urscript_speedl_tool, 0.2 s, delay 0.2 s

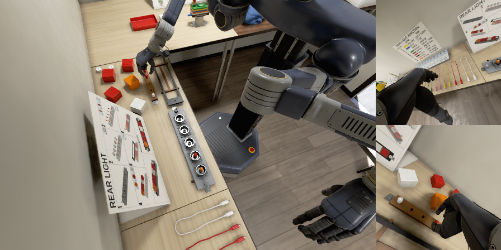R -181 720 708, 0 100 0, -94 0 -35, 11, tips 15 29 124, 15 65 125, 6 44 74, -10 40 66, -21 39 59. L 332 492 49, 0 100 0, 79 0 61, 96, tips 15 12 123, 21 -106 124, 4 -106 125, -13 -107 122, -28 -104 102. Base. Camera 792, 4 87 49, 100 -4 0

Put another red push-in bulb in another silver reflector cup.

speedl(in_tool([-0.014, 0.006, 0.005, 0.00, 0.00, 0.00]), a=5) # right
rq_move(225) # right
set_thumb([0.000, 0.000, 0.000]) # right
set_index([0.000, 0.000, 0.000]) # right
set_middle([0.000, 0.000, 0.000]) # right
set_ring([0.000, 0.000, 0.000]) # right
set_little([0.000, 0.000, 0.000]) # right
speedl(in_tool([0.000, 0.000, 0.000, 0.00, 0.00, 0.00]), a=5) # left
rq_move(0) # left
set_thumb([0.000, 0.000, 0.000]) # left
set_index([0.000, 0.000, 0.000]) # left
set_middle([0.000, 0.000, 0.000]) # left
set_ring([0.000, 0.000, 0.000]) # left
set_little([0.000, 0.000, 0.000]) # left
set_base([0.000, 0.000, 0.00])
